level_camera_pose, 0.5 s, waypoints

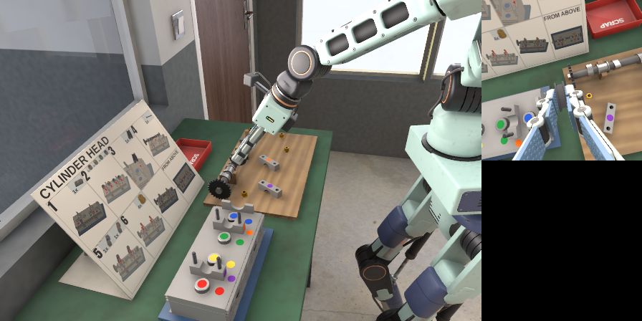R -26 493 760, -52 83 17, 29 -1 96, 14. Base. Camera 688, -3 56 83, 100 6 0
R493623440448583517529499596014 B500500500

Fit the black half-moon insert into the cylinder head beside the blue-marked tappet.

R492635424447583517530499595007
